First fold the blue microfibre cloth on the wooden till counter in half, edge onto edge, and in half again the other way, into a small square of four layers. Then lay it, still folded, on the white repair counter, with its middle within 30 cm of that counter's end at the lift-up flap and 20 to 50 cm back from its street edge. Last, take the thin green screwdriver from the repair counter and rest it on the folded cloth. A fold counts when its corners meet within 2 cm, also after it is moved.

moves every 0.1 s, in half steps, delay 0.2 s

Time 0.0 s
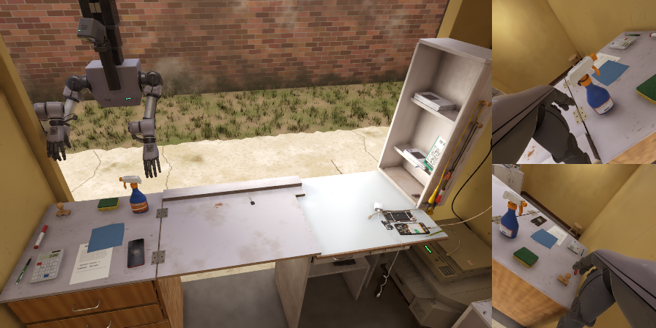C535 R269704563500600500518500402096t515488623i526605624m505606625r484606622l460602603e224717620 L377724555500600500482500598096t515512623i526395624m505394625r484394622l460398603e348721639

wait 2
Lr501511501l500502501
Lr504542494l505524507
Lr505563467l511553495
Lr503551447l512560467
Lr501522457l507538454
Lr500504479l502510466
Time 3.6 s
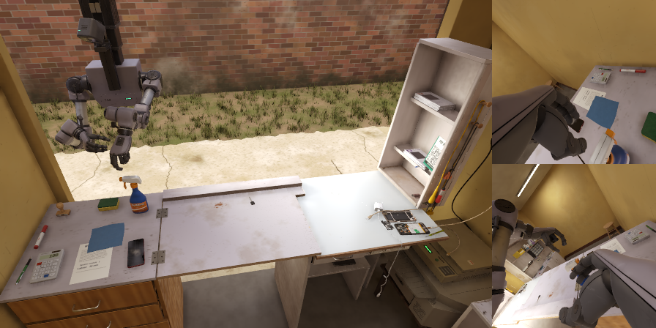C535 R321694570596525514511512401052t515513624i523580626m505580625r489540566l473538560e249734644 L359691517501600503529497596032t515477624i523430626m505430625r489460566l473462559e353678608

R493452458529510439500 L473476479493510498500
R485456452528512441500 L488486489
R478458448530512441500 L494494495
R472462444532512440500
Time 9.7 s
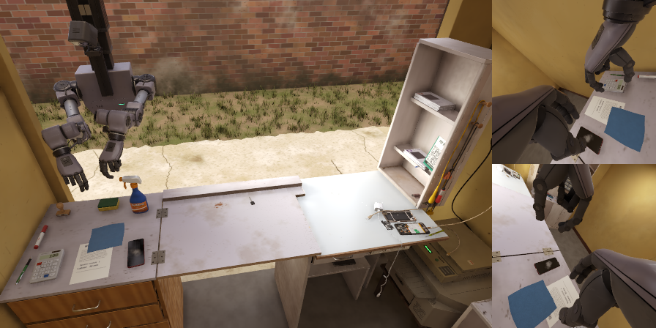C535 R328695485498600498570500429052t515513624i523580626m505580625r489540566l473538560e291679572 L363684492503600499530501595032t515477624i523430625m505430625r489460567l473463560e354666588

R500526500e500526500 L500526500e500526500
R500536500e500538500 L500536500e500536500
R500544500e500544500 L500542500e500544500
R500554500e500550502 L500554500e500552500
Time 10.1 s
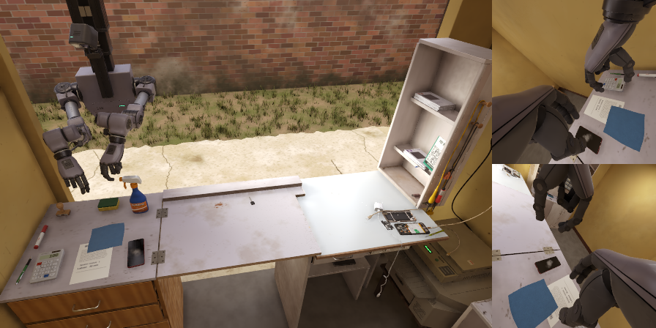C535 R328699485498600498570500429052t515513624i523580626m505580625r489540566l473538560e291682572 L363688492503600499530501595032t515477624i523430625m505430625r489460567l473463560e354668588

R500556500e498550502 L500556500e498552502
R500550500e500548502 L500550500e500548500
R500544500e500546500 L500544500e500544500
R500544500e500544500 L500544500e500544500
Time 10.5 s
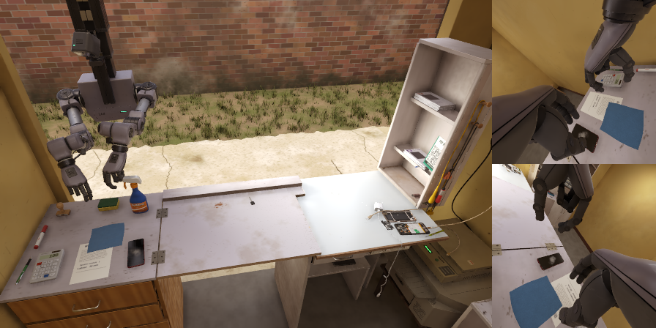C535 R329710485498600498570500429052t515513624i523580626m505580625r489540566l473538560e290692572 L363698492503600499530501595032t515477624i523430625m505430625r489460567l473463560e354678588

R500544500e500544500 L500544500e500544500
R500544500e500546500 L500544500e500546500
R500546500e500546500 L500546500e500546500
R500544500e500544500 L500542500e500544500
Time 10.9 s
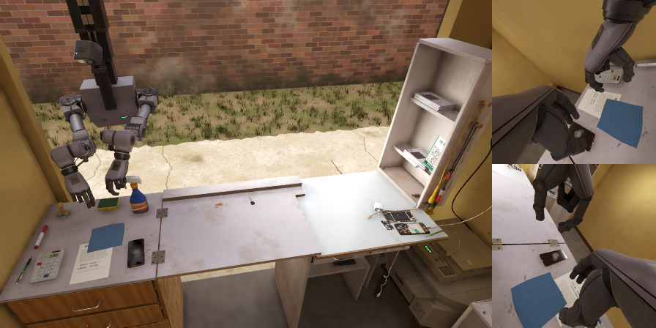C535 R329719485498600497570500429052t515513624i523580626m505580625r489540566l473538560e290701573 L363708492503600498530501595032t515477624i523430625m505430625r489460567l473463560e354688588

R500542500e500544500 L500542500e500544500
R500544500e500546500 L500544500e500546500
R500546500e500548500 L500548500e500548500
R500548500e500548500 L500548500e500546500
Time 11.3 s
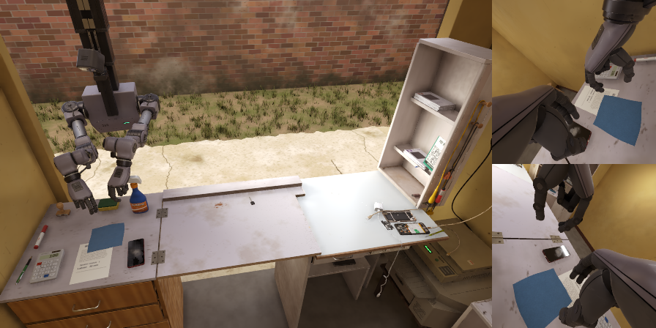C535 R329729485498600497570500429052t515513624i523580626m505580625r489540566l473538560e290713572 L363718492503600498530501595032t515477624i523430625m505430625r489460567l473463560e354700588

R500548500e500548500 L500548500e500548500
R500548500e500548500 L500548500e500548500
R500540500e500544500 L500540500e500542500
R500530500e500536498 L500530500e502534498
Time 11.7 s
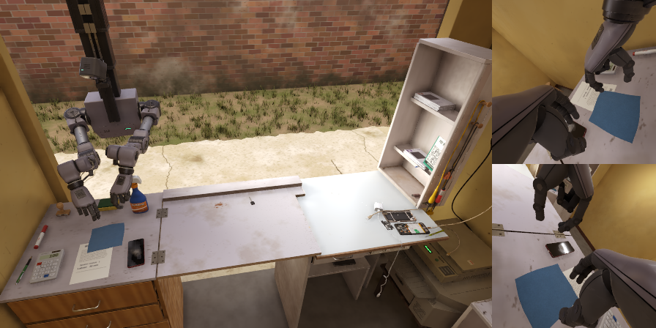C535 R329738485498600498570500429052t515513624i523580626m505580625r489540566l473538560e290721572 L363727492503600499530501595032t515477624i523430625m505430625r489460567l473463560e354707588

R500518500e500524498 L500518500e500522500
hold
hold
hold
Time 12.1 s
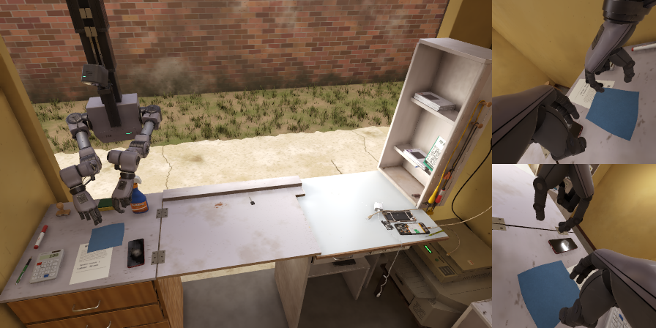C535 R328744485498600498570500429052t515513624i523580626m505580625r489540566l473538560e291728572 L363733492503600498530501595032t515477624i523430625m505430625r489460567l473463560e354715588

hold
hold
R502524500
R502548502
R505568503
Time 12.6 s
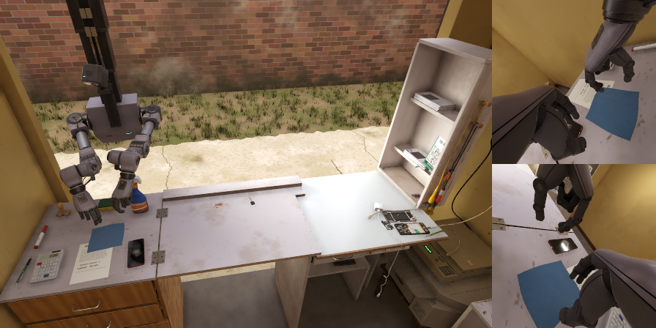C535 R328744485498600497570500429052t515513624i523580626m505580625r489540566l473538560e291729572 L363733492503600499530501595032t515477624i523430625m505430625r489460567l473463560e354715588

R504570501
R504564501500498500500
R502552500
R502538500
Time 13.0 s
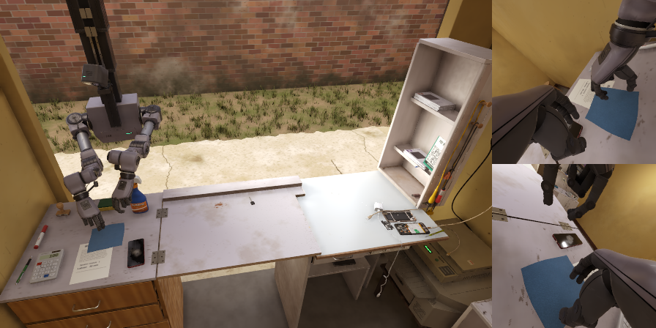C535 R329755486498600498570500429052t515513624i523580626m505580625r489540566l473538560e290734574 L362733492503600499530501595032t515477624i523430625m505430625r489460567l473463560e354715588

R500526500
R500520500
R500520500
R500514500
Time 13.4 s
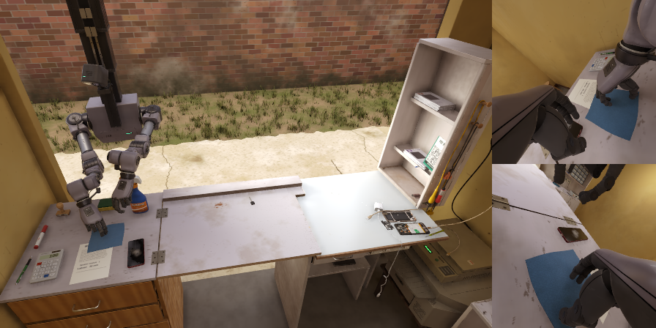C535 R330764486498600498571500429052t515513624i523580626m505580625r489540566l473538560e290737576 L362733492503600499530501595032t515477624i523430625m505430625r489460567l473463560e354715588

hold
hold
R500506502i500501499
R500508502
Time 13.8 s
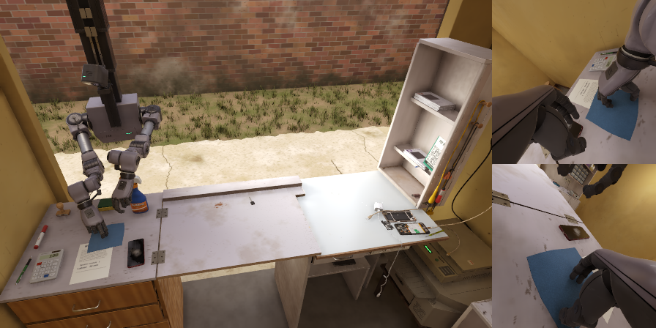C535 R330766485498600497571499429052t515513624i523580626m505580625r489540566l473538560e290738576 L363733492503600498530501595032t515477624i523430625m505430625r489460567l473463560e354715588

hold
Rt501501500
R498508502
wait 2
Rt501501500
R498508502
R487508509500504498500
R473506517500508498500t500502500
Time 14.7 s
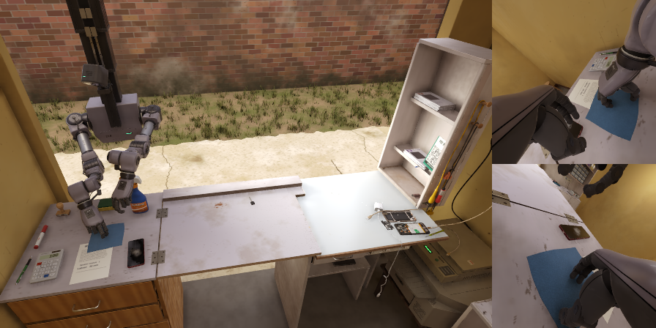C535 R330766485498600498571500429052t515513624i524580625m505580625r489540566l473538560e290738576 L363733492503600498530501595032t515477624i523430625m505430625r489460567l473463560e354715588

R462506524500512500500t500500501i500500501
R454506527500514500500
R455506529502514500500t500497501
R453508529502512500500t499496500
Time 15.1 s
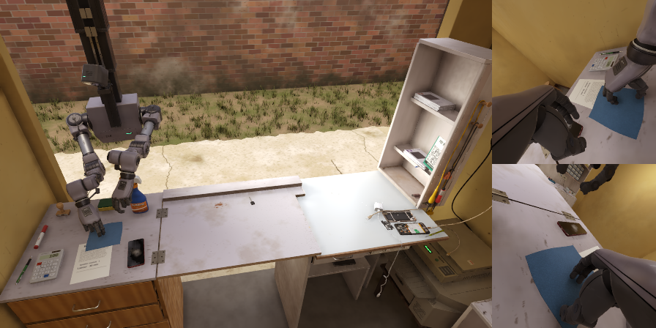C535 R324766488498600497566499425049t516517624i524581625m505580625r489540566l473538560e289744579 L363733492503600499530501595032t515477624i523430625m505430625r489460567l473463560e354715588

R455508529500512500500t499495500
R452508527500514502500t499495500
R453508529500514502500t499495500
R455508529502512500500t499495500
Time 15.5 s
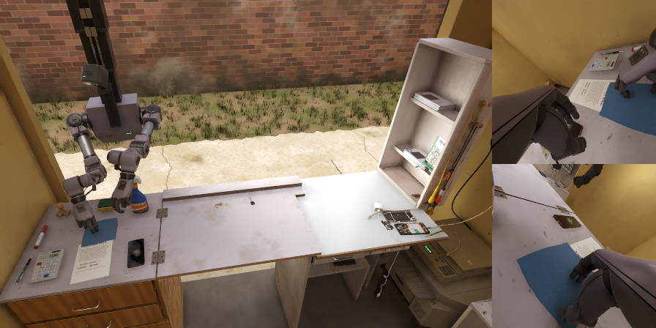C535 R314766494498600497558499418050t515515624i524581626m505580625r489540566l473538560e286753585 L363733492503600498530501595032t515477624i523430625m505430625r489460567l473463560e354715588

R456508527502512500500
R460508524500512500500t500496500
R475506517
hold
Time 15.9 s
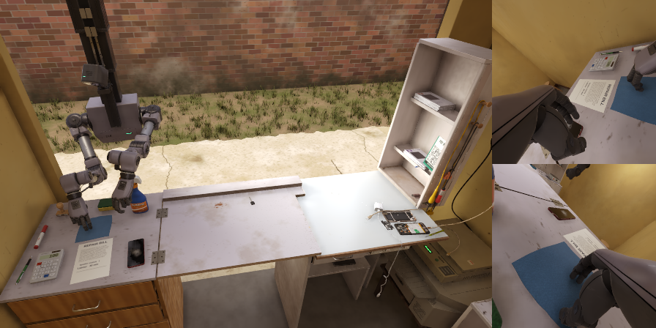C535 R306766499498600498551499414052t515513624i524581626m505580625r489540566l473538560e284758588 L363733492503600498530501595032t515477624i523430625m505430625r489460567l473463560e354715588

hold
hold
R496508501504504501500
R496508501506508501500t500498501
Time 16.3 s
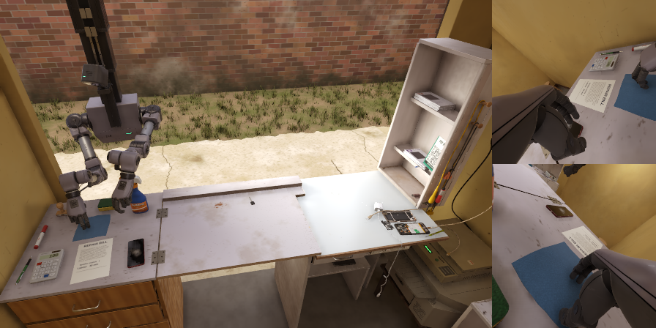C535 R304766500498600498549499413053t515512624i524580626m505580625r489540566l473538560e283759589 L363733492503600498530501595032t515477624i523430625m505430625r489460567l473463560e354715588

R494508499504512501500
R494508499502516502500t500502500i500500499
R492508500502520502500t500505500i500498500m500498500
R492508500502520502500t501513498i500494499m500494499r500500498l500500498
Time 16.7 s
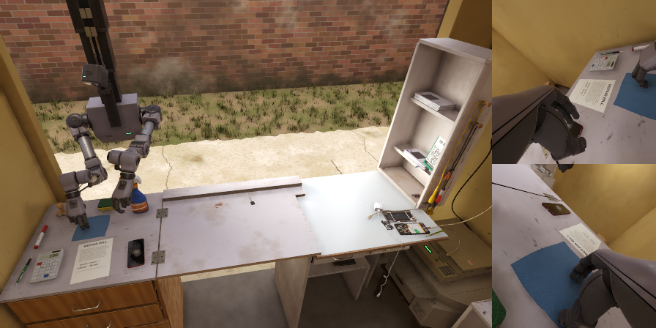C535 R304766500498600500544501410055t515510625i524580626m505580625r489540566l473538560e284759588 L363733492503600498530501595032t515477624i523430625m505430625r489460567l473463560e354715588

R494508501500518502500t501520497i499490499m500491498r500500497
R494508501500518502500t501515498m500492499r500500497l500500497
R496508503502514502500t500506499i499493500m500495500r500500497
R496506503502510502500t500499501m500497501r500500497l500500498
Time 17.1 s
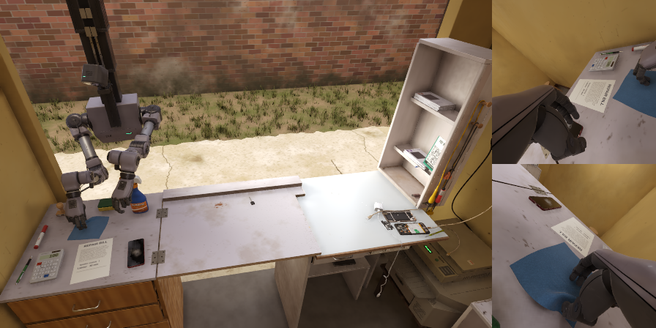C535 R303766499498600500530500405029t516528623i523573624m505572623r489540563l473538558e285759590 L363733492503600498530501595032t515477624i523430625m505430625r489460567l473463560e354715588

Rt500497501r500500497l500500498
Rt500497501r500500497l500500498
Ri500498501r500501499l500501498
Rt500498501l500501500
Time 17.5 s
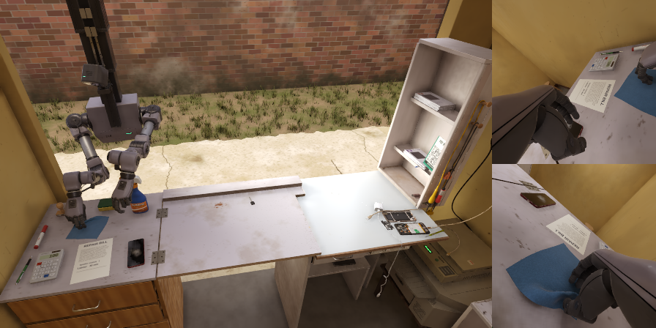C535 R302766499498600500526501403027t516527623i523570624m505569624r489540560l473538555e286759590 L363733492503600498530501595032t515477624i523430625m505430625r489460567l473463560e354715588

R498508502t500498500i500499500r500501502
Rt500495501i500503501m500503501r500500503l500500502
Rt499490500i501509500m500509501r500499504l500499503
Rt499487501i501513501m500512501r500499505l500499504
Rt500489500i501514500m500511500
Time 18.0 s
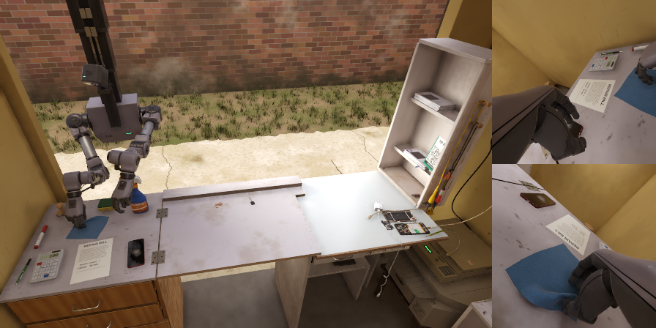C535 R302766499498600500526501403030t516524624i522569625m505570625r489541561l473538555e286759590 L363733492503600498530501595032t515477624i523430625m505430625r489460567l473463560e354715588

Rt500492500i501512500m500509500l500500502
Rt500495500i501510500m500506500
R500508502t500499500i501508500m500504500
Ri501507500
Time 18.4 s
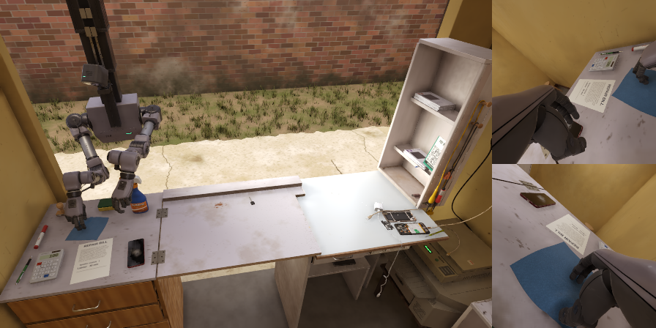C535 R302766499498600500526501403054t515512624i523579625m505582625r489540566l473537559e286759590 L362733492503600498530501595032t515477624i523430625m505430625r489460567l473463560e354715588

hold
hold
Rt500502500i500502501
Rt500506500i500497501m500498501r500500499l500500499
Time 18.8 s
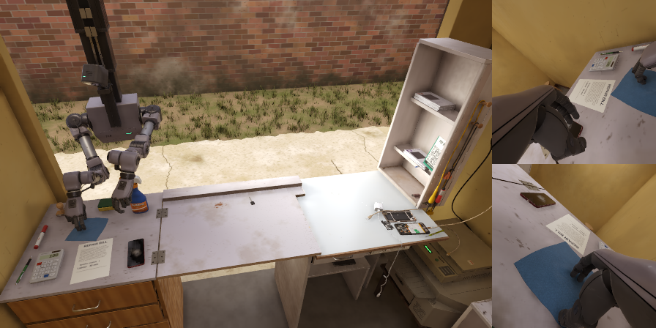C535 R302766499498600500526501403059t515511624i524585625m505585625r489540566l473538559e286759590 L362733492503600498530501595032t515477624i523430625m505430625r489460567l473463560e354715588

Rt501511499i500494500m500495500r500500497l500500497
Rt501513499i499492500m500493500
Rt500508499m500494499r500500497
Rt500503500i499494500m500496500r500500497l500500498
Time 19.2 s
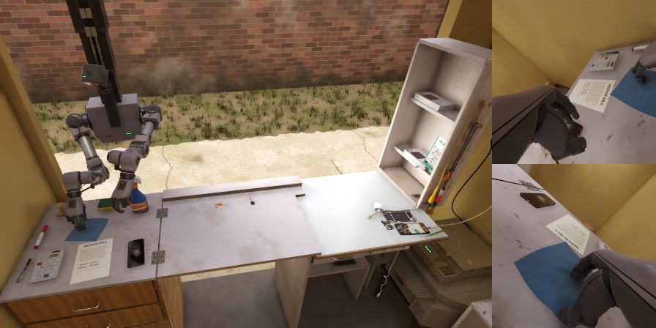C535 R302766499498600500526500403052t515516624i524583625m505583625r489540565l473538558e286759590 L363733492503600498530501595032t515477624i523430625m505430625r489460567l473463560e354715588

Ri500494500m500497500l500500498
Rt500499500r500501497
Rt500498500r500501499l500501499
Rr500501500l500501500
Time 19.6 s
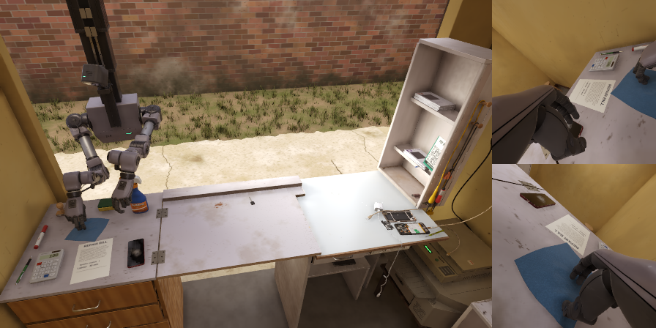C535 R302766499498600500526500403039t515523624i523579625m505576625r489540560l473538555e286759590 L363733492503600498530501595032t515477624i523430625m505430625r489460567l473463560e354715588

Rr500500502l500501501
Rt500499501r500500503l500500502
R499500504t500499501i500497500 L495500497
R501480504m500501501r500499502l500499502 L488498490
